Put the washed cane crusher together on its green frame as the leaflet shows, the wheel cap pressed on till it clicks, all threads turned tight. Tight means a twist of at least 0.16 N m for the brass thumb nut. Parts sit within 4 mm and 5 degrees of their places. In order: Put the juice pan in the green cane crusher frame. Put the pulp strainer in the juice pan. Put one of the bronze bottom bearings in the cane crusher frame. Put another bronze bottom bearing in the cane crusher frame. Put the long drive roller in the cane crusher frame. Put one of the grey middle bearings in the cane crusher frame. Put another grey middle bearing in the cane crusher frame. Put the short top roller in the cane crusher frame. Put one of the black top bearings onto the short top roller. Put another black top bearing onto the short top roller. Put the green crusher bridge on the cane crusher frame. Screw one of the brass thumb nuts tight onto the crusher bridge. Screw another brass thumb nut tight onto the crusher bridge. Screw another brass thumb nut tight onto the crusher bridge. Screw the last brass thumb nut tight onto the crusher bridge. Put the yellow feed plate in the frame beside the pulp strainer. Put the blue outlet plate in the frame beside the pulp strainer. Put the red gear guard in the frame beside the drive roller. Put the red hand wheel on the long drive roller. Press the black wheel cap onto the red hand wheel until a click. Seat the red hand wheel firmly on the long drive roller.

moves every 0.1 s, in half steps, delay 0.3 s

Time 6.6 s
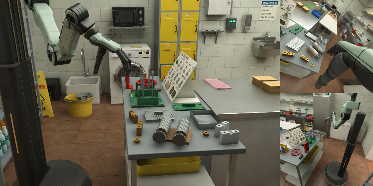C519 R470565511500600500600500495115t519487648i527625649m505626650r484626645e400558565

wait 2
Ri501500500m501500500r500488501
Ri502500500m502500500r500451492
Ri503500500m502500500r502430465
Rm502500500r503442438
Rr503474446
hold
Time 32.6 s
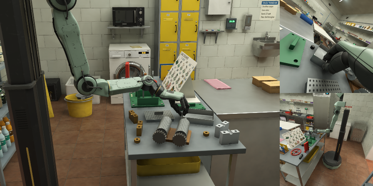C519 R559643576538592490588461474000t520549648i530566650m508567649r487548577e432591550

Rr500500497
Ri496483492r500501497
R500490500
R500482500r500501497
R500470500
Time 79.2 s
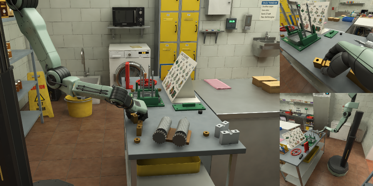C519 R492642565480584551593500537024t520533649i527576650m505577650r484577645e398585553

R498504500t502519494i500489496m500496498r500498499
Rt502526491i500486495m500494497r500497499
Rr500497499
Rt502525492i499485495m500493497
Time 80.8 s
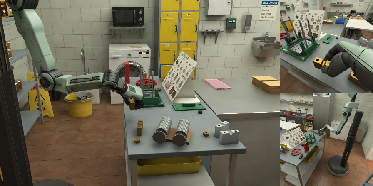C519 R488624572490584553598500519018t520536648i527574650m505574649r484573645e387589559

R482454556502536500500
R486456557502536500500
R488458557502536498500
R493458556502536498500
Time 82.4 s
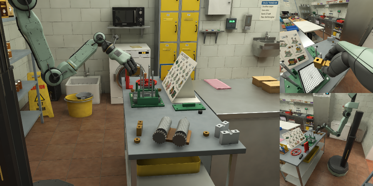C519 R490590624545584531559499419018t520537648i527574650m505574649r484573645e383589586

R529472570500534500500
R531472570500532500500
R533474569502530500500
R531480566502526500500t501524492
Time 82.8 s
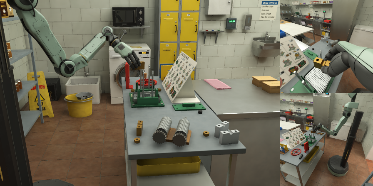C519 R495585636551584519537499407018t520537648i527574650m505574649r484573645e394583599

R528486560500522500500
R523494546500514500500
R515500533502508500500
R507506519
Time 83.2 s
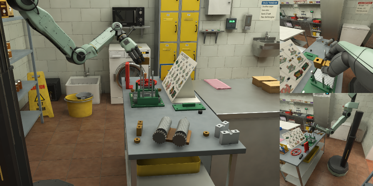C519 R503581651554584507516499401018t520536648i527574650m505574649r484573645e406569617

R503504509
R502502502
hold
R498496500
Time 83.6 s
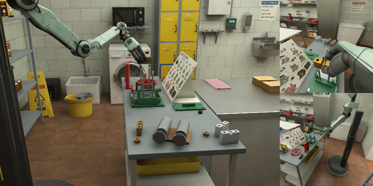C519 R506583658555584504509499400018t520536648i527574650m505574649r484573645e411560625

hold
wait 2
R498494498
hold
hold
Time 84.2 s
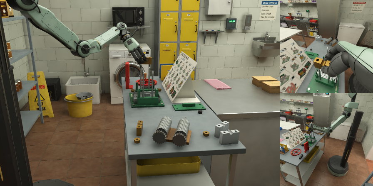C519 R506583658555584505510499401018t520536648i527574650m505574649r484573645e411560625

hold
R496498499498496498500
R494498499499492494500
R496502499499494494500
R496506499
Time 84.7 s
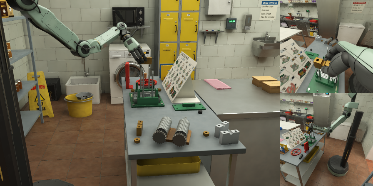C519 R506583658555584505510499401018t520536648i527574650m505574649r484573645e411561624

R498508500
R500508500
R500508498
R498508498
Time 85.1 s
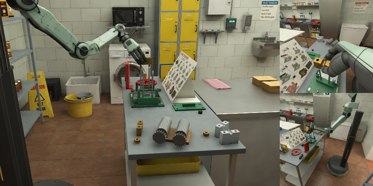C519 R506584658557582506514498401018t520536648i527574650m505574649r484573645e409563623

R498508500
R498506500
R498506500
R498508500
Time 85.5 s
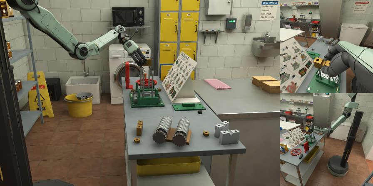C519 R506587658557582506514498401018t520536648i527574650m505574649r484573645e409563623

R498508500
R498508498
R498508498
R498496500
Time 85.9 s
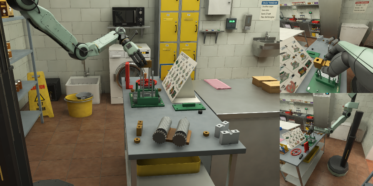C519 R506589658557582506514498401018t520536648i527574650m505574649r484573645e409564623

hold
hold
Rt500524492i500484494m501494498
hold
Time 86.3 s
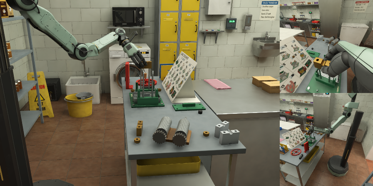C519 R506590658557582506514498401018t520536648i527574650m505574649r484573645e408564622

hold
hold
R498500498
R499504496
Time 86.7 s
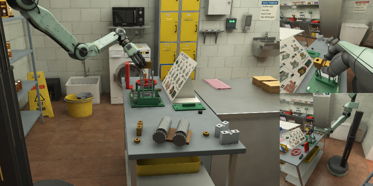C519 R506590658557582506514498401018t519536648i527574650m505574650r484573645e409564622

hold
R502500500
hold
R500494502
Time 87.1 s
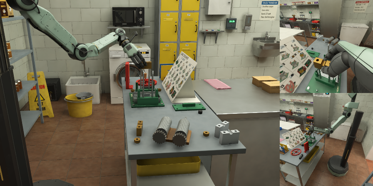C519 R506591658557582506514498401018t519536648i527574650m505574650r484573645e408564622

R498494502
R496496501
R494496499
R496496497
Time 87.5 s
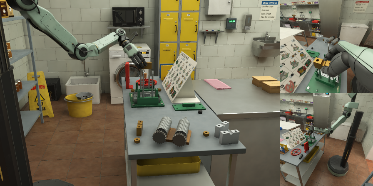C519 R506591658557582506514498401018t519536648i527574650m505574650r484573645e409564622

R498498498
R500500500
hold
hold
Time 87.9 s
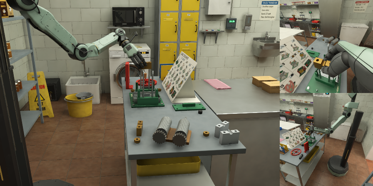C519 R506591658557582506514498401018t519536648i527574650m505574650r484573645e408564622

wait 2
R498500500
R498504500
hold
Rt502524492
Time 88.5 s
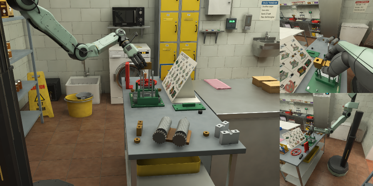C519 R506592658557582506514498401018t519536648i527574650m505574650r484573645e408564622

hold
hold
R498510500
R500524500502502500500
R500536500502504502500
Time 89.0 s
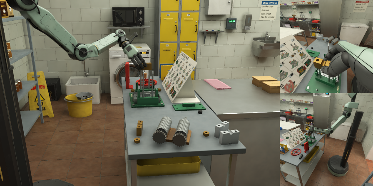C519 R506593658557582506514498401018t519536648i527574650m505574650r484573645e408564622

R500540500502504502500
R498544498502504502500
R498542498504502503500
R498540500502502502500
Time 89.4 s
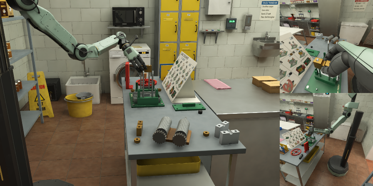C519 R506599658556583506512499401018t519536648i527574650m505574650r484573645e409564622

R498542500
R498542500
R498542500
R498542500
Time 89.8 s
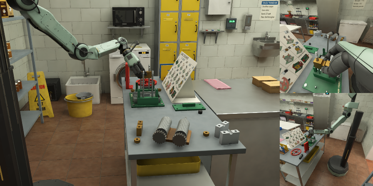C519 R506608658555583505510500400018t519536648i527573650m505574650r484574645e409564622

R498542500
R500536500
R500528500
R498520500
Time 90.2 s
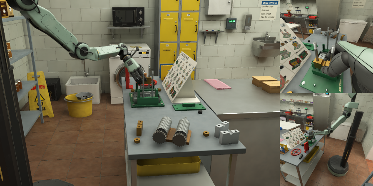C519 R506620658555583505510500400018t519536648i527573650m505574650r484574645e410562623

R498514500
R500506500
hold
hold
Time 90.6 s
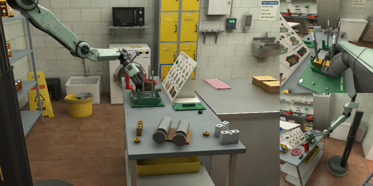C519 R506627658555583505510500400018t519536648i527573650m505574650r484574645e411561624

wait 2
R498498500t501513497i500492498m500497499r500498499
Rt501500500i500499500m500499500r500499500
R498496500t500499500i500501500m500501500r500501500
R496494499
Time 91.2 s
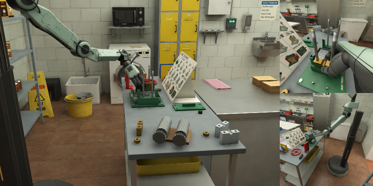C519 R506627658555583505510500400019t519536649i527574650m505574650r484574645e411560624

R490486500t500500499i500501500m500501500r500501500
R482476499m500501500r500502500
R472460497t500496500i500505500m500505500r500505500
R463446494t500492500i500509499m500510499r500510500
R460440487500498500500t500490501i500511500m500511500r500512500
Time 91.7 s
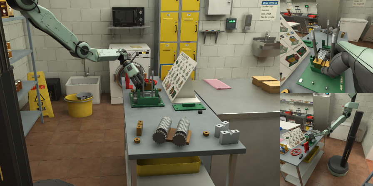C519 R505625658555583505510500400023t519534649i527576650m505576650r484575645e410562623

R463440479498496502500t500489500i500511500m500511500r500512500
R465452466498492502500t500494500
R467480444497486504500t500497500i500504500
R469506422495482505500
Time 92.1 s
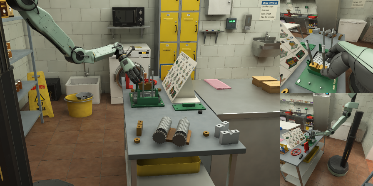C519 R498614657555583506511500401039t519527648i527584650m505585650r484585646e403570619

R474516404495478507500
R479520395495472507500
R490520391497470508500
R502514391497468508500
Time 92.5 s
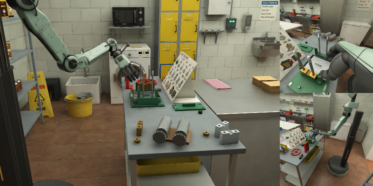C519 R489609643551586511523499403052t519521649i527591650m505592650r484593646e391583602

R514510395499468508500
R521506398501468508500
R527504401503468507500
R528504407503470505500
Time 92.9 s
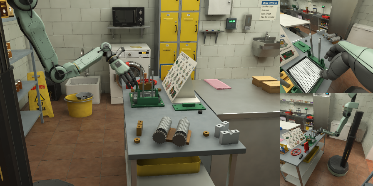C519 R487613622542589519543499410052t519521649i527591650m505592650r484593646e382589587

R527504411506470503500
R525504413506470501500
R523504415506472501500
R521508414506472501500
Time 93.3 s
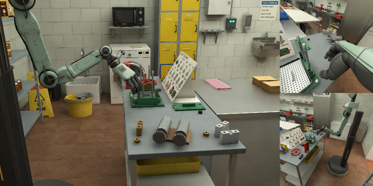C519 R493614599530590531566504425052t519521649i527591650m505592650r484593646e376592574

R519510414506472499500
R515512411507472495500
R513514409507470493500
R511514402505470493500
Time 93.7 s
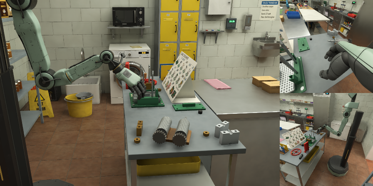C519 R497615581520589542581509442052t519521649i527591650m505592650r484593646e378592569

R507518398505470493500
R504522393504470490500
R502526393502470490500
R500528403501474492500
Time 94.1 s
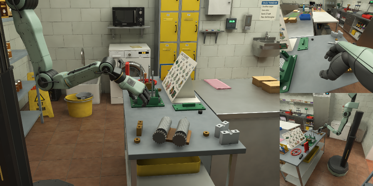C519 R499618563514586549592508461052t519521649i527591650m505592650r484593646e382591564

R498530418501480494500
R499532437499486494500
R499532457499492496500
R498528473498496500500
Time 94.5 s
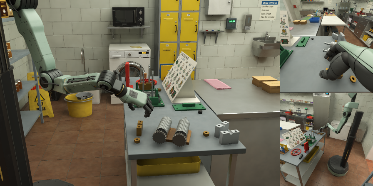C519 R500624538507583555599502484052t519521649i527591650m505592650r484593646e392586550

R498520486
R499512494
hold
hold
